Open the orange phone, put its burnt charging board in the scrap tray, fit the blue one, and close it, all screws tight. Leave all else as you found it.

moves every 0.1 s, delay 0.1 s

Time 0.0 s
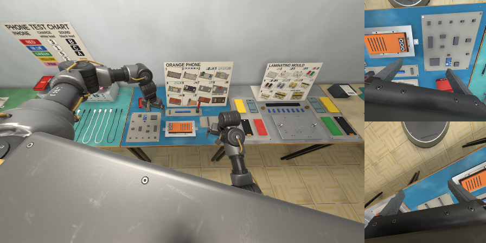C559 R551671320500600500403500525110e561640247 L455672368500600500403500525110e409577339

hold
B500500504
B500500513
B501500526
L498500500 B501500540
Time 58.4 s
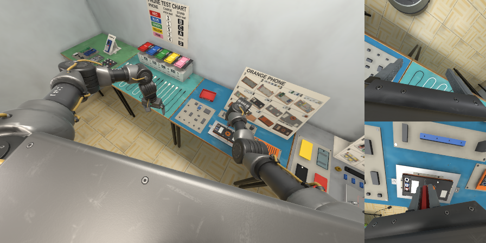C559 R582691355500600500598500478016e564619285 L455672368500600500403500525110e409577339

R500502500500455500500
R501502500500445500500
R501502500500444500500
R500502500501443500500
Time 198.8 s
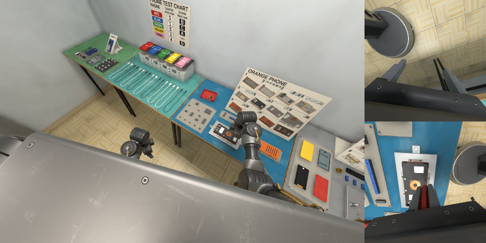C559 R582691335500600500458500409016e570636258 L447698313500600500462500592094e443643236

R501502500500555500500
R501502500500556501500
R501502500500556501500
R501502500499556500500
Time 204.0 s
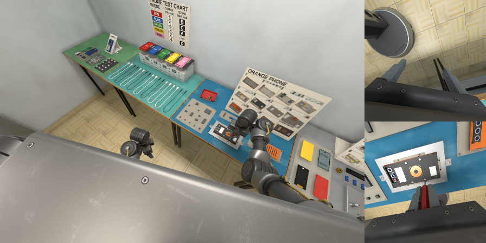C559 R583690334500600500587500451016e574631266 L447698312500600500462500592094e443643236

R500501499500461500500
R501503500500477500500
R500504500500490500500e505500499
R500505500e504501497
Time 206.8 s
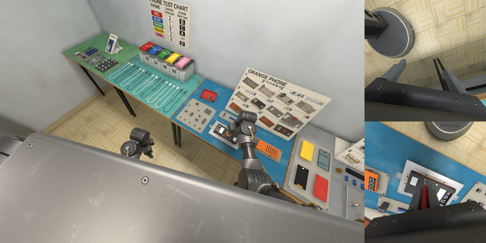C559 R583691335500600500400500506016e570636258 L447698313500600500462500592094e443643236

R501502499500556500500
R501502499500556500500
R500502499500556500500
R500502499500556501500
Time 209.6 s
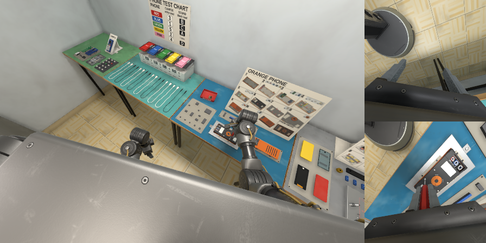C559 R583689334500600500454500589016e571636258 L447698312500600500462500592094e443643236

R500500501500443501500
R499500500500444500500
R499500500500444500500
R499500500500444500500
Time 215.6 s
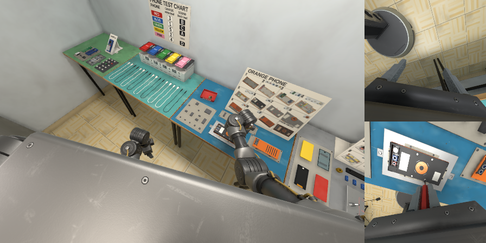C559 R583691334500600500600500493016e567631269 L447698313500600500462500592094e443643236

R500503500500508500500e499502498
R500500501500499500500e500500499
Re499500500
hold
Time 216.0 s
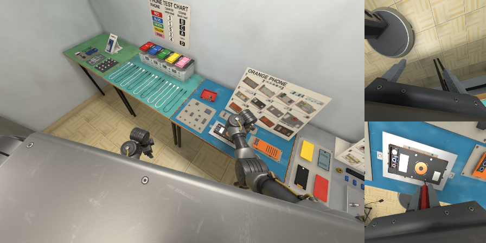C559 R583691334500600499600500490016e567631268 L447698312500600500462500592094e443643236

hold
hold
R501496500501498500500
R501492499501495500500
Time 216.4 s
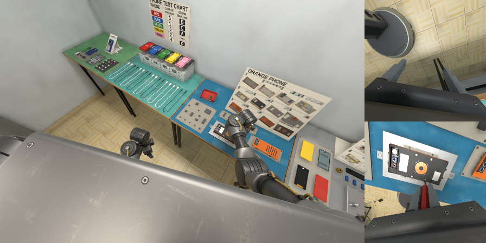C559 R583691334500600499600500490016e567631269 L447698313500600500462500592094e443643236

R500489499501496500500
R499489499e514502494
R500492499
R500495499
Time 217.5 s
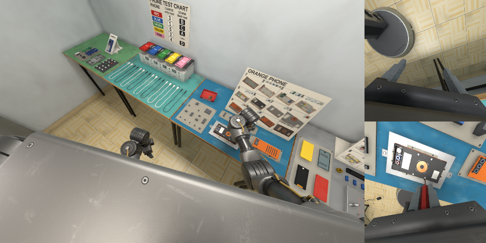C559 R583686334500600500600500495016e574632266 L447698312500600500462500592094e443643236

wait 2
R500502500500477500500
R500504501500454500500
R500505501500444500500
R500504501501444500500
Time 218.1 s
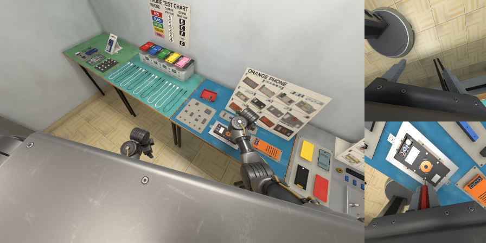C559 R583687334500600500593500537016e573633264 L447698312500600500462500592094e443643236

R499504502501445500500
R498504503501444500500
R497502503500444500500
R497501503500444500500
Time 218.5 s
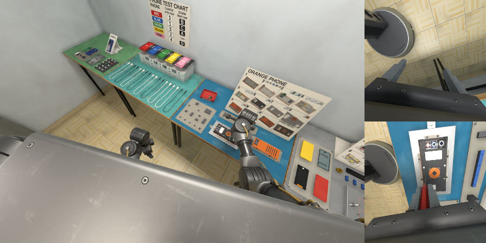C559 R582689335500600500536500593016e571635261 L447698312500600500462500592094e443643236

R496500504501444500500
R495500504501445500500
R495499505500445500500
R494499505500444500500
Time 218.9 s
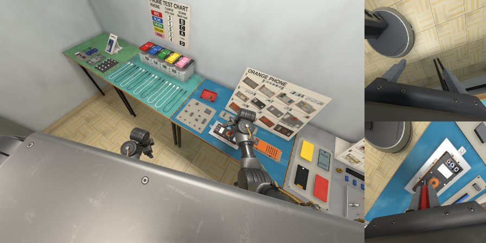C559 R580689336500600501457499590016e570636259 L447698312500600500462500592094e443643236

R494500504500444500500
R494500504500444500500
R494500504500444500500
R494499504500444500500
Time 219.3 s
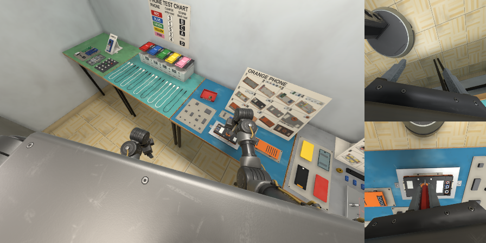C559 R578689338500600500404500529016e569635260 L447698312500600500462500592094e443643236

R494500504500445500500
R494500503500445500500
R494500502500444500500
R495499502500444500500
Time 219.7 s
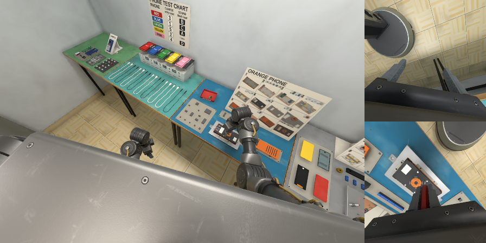C559 R575689340500600500413500451016e569634263 L447698312500600500462500592094e443643236

R496499502500444500500
R496500501500444500500
R497500501500444500500
R498500501500445500500
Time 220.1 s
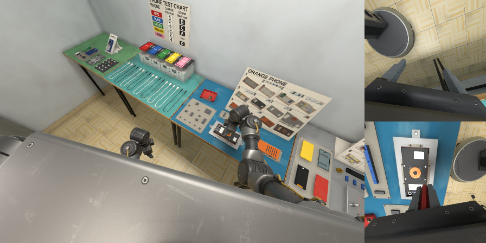C559 R573689340500600500478501402016e570632267 L447698312500600500462500592094e443643236

R499500500500445500500
R500500499500444500500
R501501498500444500500e511492509
R501501499500447500500e508495506
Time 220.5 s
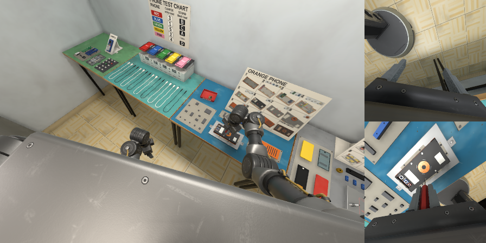C559 R573689340500600501556500417016e574628271 L447698312500600500462500592094e443643236

R501501500500461500500e504498502
R501501500500478500500
R500501500500491500500
R500500500500497500500
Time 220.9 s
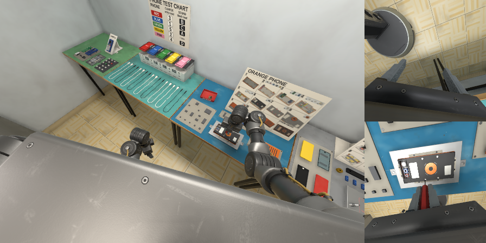C559 R573690340500600501588500453016e577627273 L447698312500600500462500592094e443643236

hold
hold
R499501499
R499502499499500500500
R500504499
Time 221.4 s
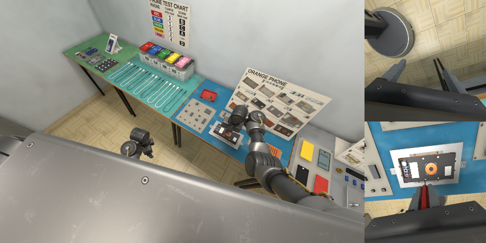C559 R573690340500600501589500454016e577627273 L447698312500600500462500592094e443643236

R500504500
hold
R499502499500500500500
hold
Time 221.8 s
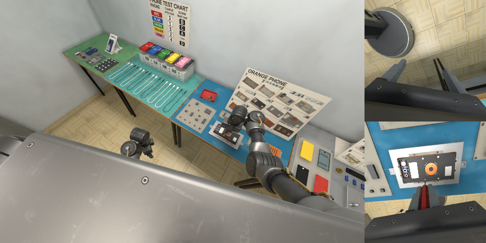C559 R573691340500600500589500454016e578627273 L447698313500600500462500592094e443643236

hold
R499502500500522501500
R499502501500545501500
R499502501500555500500
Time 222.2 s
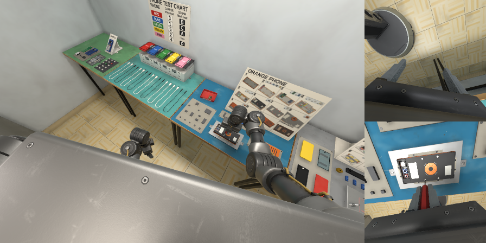C559 R573691340500600500583500445016e577627272 L447698313500600500462500592094e443643236

R499502501500556501500
R500502501500556501500
R500502501500556501500
R500502501500556500500
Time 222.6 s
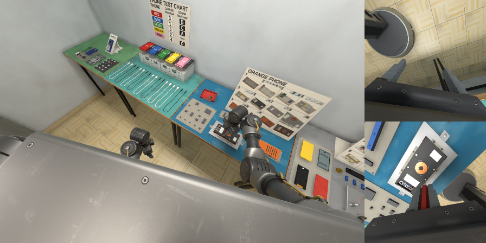C559 R573691341500600500519500402016e572631268 L447698313500600500462500592094e443643236

R500502501500556500500
R500502500500556500500
R501502500501557501500
R501502500501556501500
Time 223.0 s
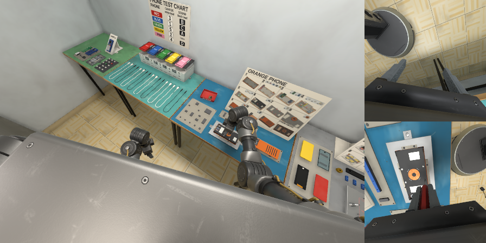C559 R573691341501600500442500418016e570633265 L447698313500600500462500592094e443643236

R501502500500556500500
R501502500499556500500
R501502500500556501500
R501502500500555501500
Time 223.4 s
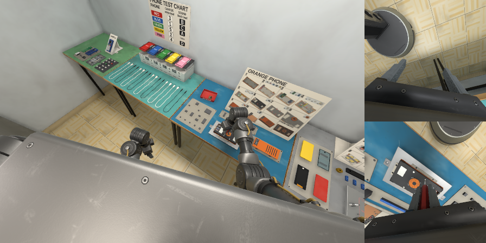C559 R574691341501600500401501486016e568634264 L447698313500600500462500592094e443643236

R501502499500556500500
R501502499500557500500
R500502499500556500500
R500502499500555501500
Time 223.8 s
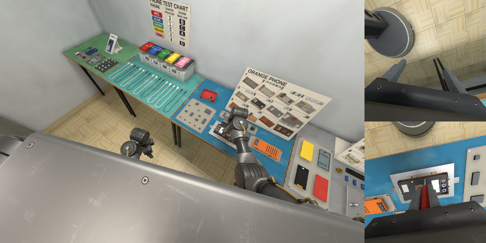C559 R574691341501600500421500562016e567633264 L447698313500600500462500592094e443643236

R500502499500556501500
R500502499500557501500
R500502499500556501500
R500502499500555500500
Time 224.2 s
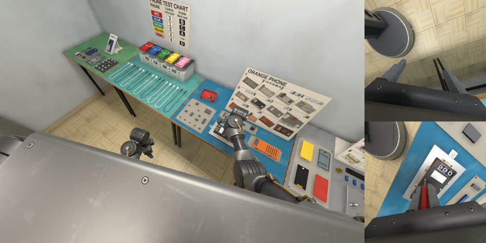C559 R574691341500600500490500599016e565632267 L447698313500600500462500592094e443643236

R499502499500551500500
R499499499
R500496499501502501500
R500495500500475501500
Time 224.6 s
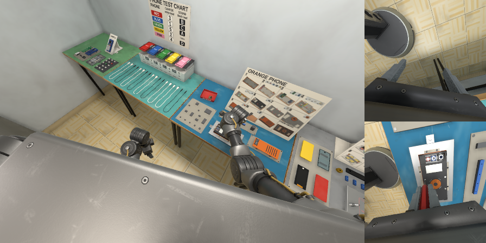C559 R574691340501600500552500586016e563630271 L447698312500600500462500592094e443643236

R500496501500457500500
R500498501500448500500
R500500501500447500500
R500500501500447500500
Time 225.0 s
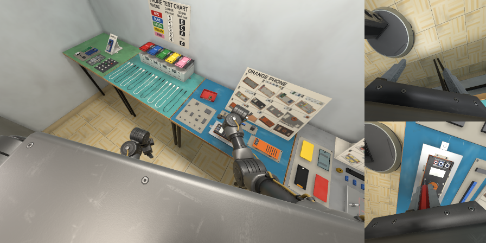C559 R574689341500600500501500600016e565631268 L447698313500600500462500592094e443643236

R500500501500447501500
R500500500500447501500
R499500500500448500500
R499500500501448500500
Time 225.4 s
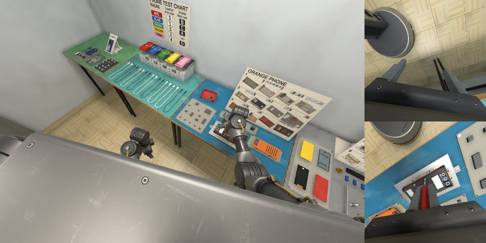C559 R574690341500600500431500572016e567633265 L447698312500600500462500592094e443643236

R499500501500448500500
R499500500500447500500
R499499500500447500500
R499500500500448501500
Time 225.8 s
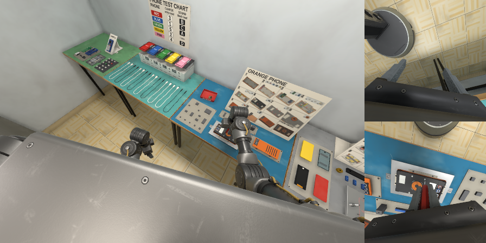C559 R574690341501600500400501503016e568634263 L447698312500600500462500592094e443643236

R499500500500448500500
R499500499500448500500
R500500499500448500500
R499500499500447500500
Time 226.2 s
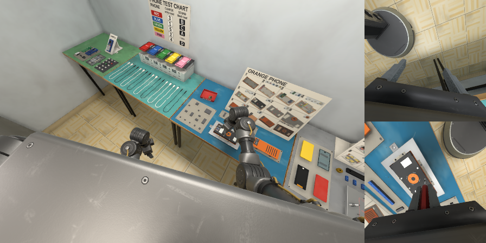C559 R573690341500600500426501433016e568634264 L447698312500600500462500592094e443643236

R500500499500448500500
R500500499499448500500
R500500499499448500500
R500500499500448500500
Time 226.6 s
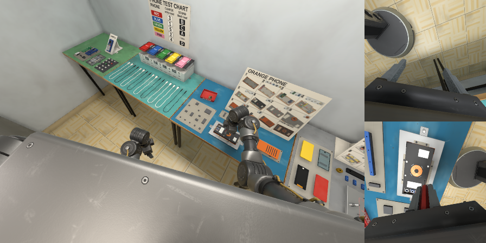C559 R573690340500600500494500400016e570632266 L447698312500600500462500592094e443643236

R500500499500448501500e505496507
R500499500500447501500
R501500500500450500500
R501501499500463500500
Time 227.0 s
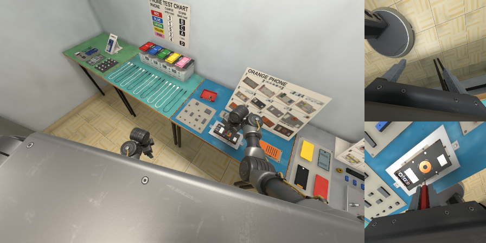C559 R573690340500600500565500424016e572630270 L447698312500600500462500592094e443643236

R500503499500479500500
R499504499500491500500
R500504500500497500500
R500503500
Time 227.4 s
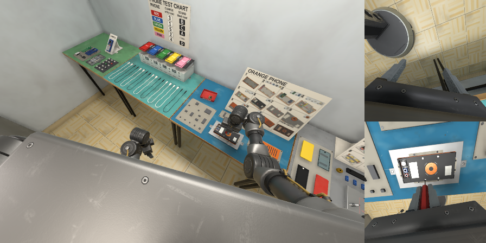C559 R573691340500600500589500454016e576628272 L447698312500600500462500592094e443643236

hold
hold
R499502500500523500500
R499502501500545500500
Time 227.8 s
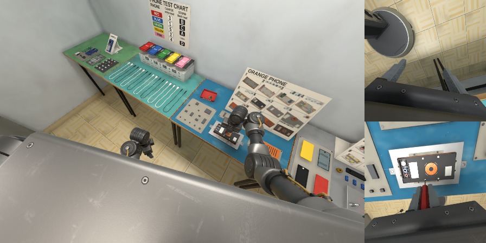C559 R573691340500600500589500455016e577628272 L447698313500600500462500592094e443643236

R499502501500555501500
R500502501500556501500
R500502501500557500500
R500502501500556500500
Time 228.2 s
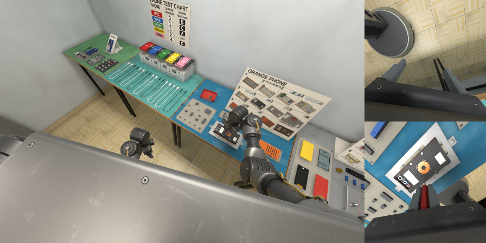C559 R573691341500600500538500408016e572631268 L447698313500600500462500592094e443643236

R500502501500556501500
R500502501500556501500
R500502500500556500500
R500502500500557500500
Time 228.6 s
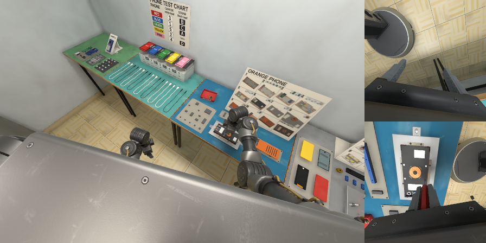C559 R573691341500600500460500408016e569633265 L447698313500600500462500592094e443643236

R501502500500556500500
R501502500500557501500
R501502500500556501500
R501502500500556500500
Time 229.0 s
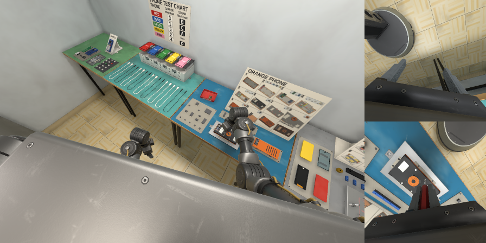C559 R574691341500600500406500466016e568634264 L447698313500600500462500592094e443643236

R501502499500556500500
R501502499500557500500
R501502499500556500500
R501502499500556501500
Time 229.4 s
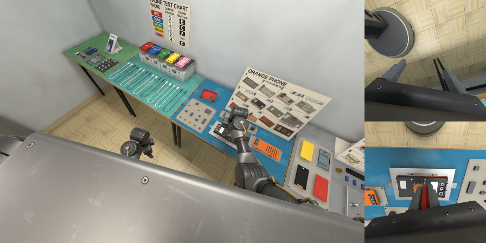C559 R574691341500600500410500544016e567633264 L447698313500600500462500592094e443643236

R500502499500556501500
R500502499500557500500
R500502499500557500500e491494511
R500502498500557500500
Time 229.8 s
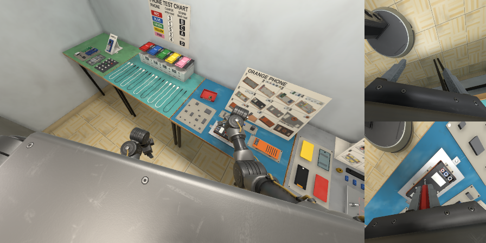C559 R574691341500600500469500595016e565632267 L447698313500600500462500592094e443643236

R499502499500556500500
R499502499500552500500
R499499499
R500496499501502501500
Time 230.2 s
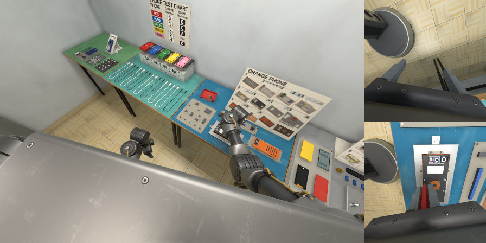C559 R574691341501600499545500589016e562628273 L447698313500600500462500592094e443643236

R500495500501475501500
R500496500500458500500
R500499500500449500500
R500500501500448500500
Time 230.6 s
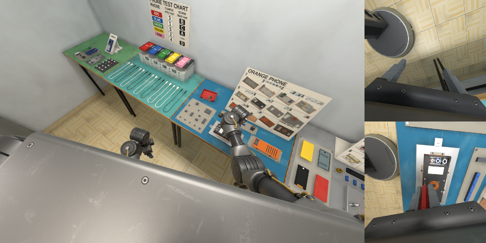C559 R574689340500600500521500598016e564630270 L447698312500600500462500592094e443643236

R500500502500448501500
R499500501500447501500
R499500500500448500500
R499499500501448500500
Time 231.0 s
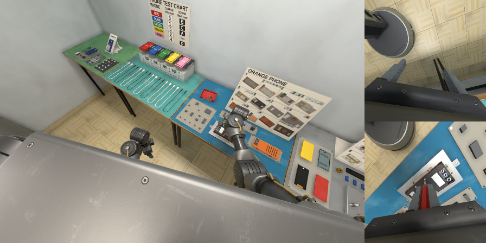C559 R574690341500600500446500584016e566632266 L447698312500600500462500592094e443643236

R500500500500447500500
R500500500500448500500
R499500501500448500500
R498500500500448500500
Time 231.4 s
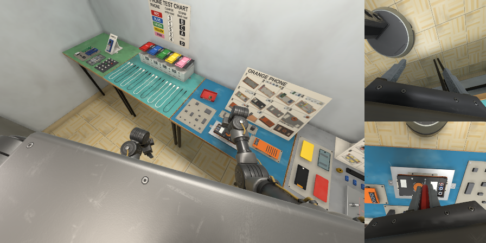C559 R574689341500600500403500523016e567634264 L447698312500600500462500592094e443643236

R498500500500447500500
R499500500500448500500
R500500500500448501500
R500500499500448501500
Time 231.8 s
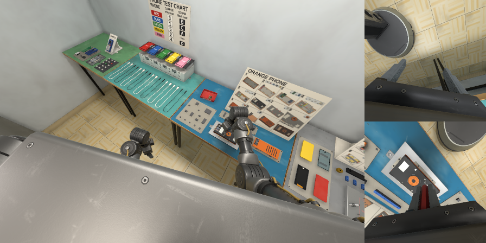C559 R573690341501600500414501448016e568634263 L447698312500600500462500592094e443643236

R499500499500447500500
R499500499500447500500
R500500499500448500500
R500500499500448500500
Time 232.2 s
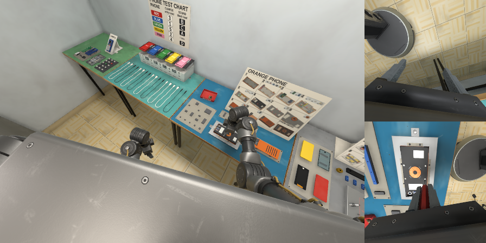C559 R573690341500600500475500403016e569633265 L447698312500600500462500592094e443643236

R500500499500448500500
R500499499500448500500
R501499499500447500500
R501500499500451500500
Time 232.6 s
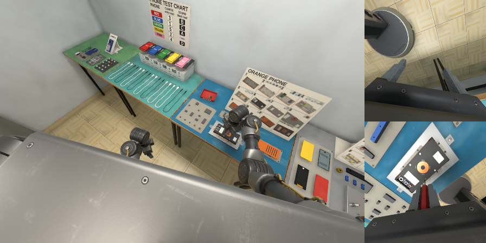C559 R573690340500600500550500413016e571631268 L447698312500600500462500592094e443643236

R501501499499464500500
R500503499499478500500
R500504500500490501500
R500505500
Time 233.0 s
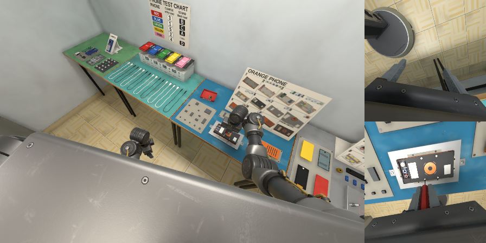C559 R573690340500600500588500452016e575629271 L447698312500600500462500592094e443643236

hold
hold
hold
R499502500500523500500
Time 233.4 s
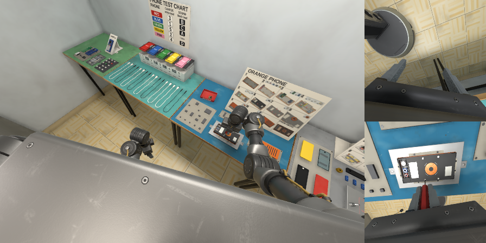C559 R574691340500600500589500455016e576628272 L447698313500600500462500592094e443643236

R499502501500545500500
R499502501500555500500
R499502501500556500500
R500502501500556500500
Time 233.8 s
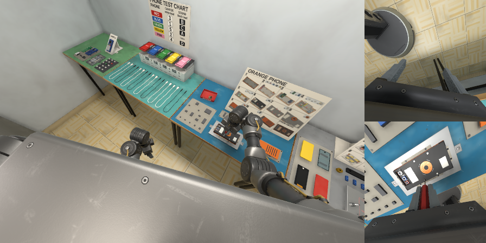C559 R573691341500600500556500417016e573631269 L447698313500600500462500592094e444643236

R500502501500557501500
R500502501501557501500
R500502501500556500500
R500502501500557500500
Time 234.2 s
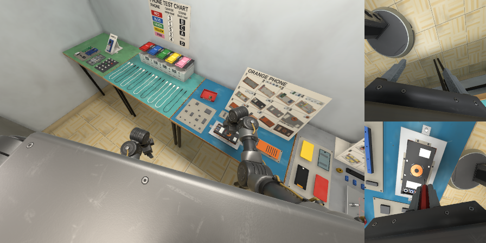C559 R573691341500600500479500402016e570633265 L447698313500600500462500592094e443643236

R501502501500557500500
R501502500500556500500
R501502500500556501500
R501502500500556500500
